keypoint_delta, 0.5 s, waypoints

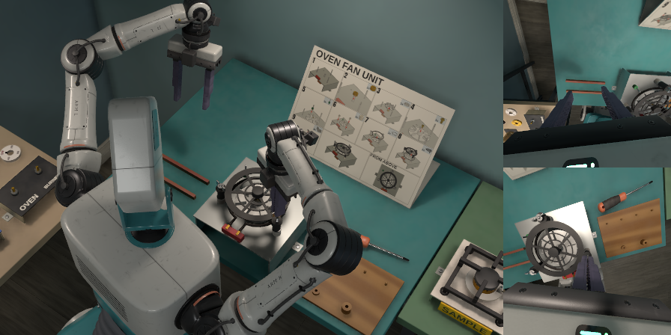R 73 1387 971, 0 100 0, 51 0 -86, 3. L -145 1362 1298, -10 97 -24, 93 0 -37, 70. Base. Camera 2419, 1 79 62, 100 -1 0

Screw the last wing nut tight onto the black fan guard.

R500510499503500496499500504 L499500500501500500501500500 B500500500
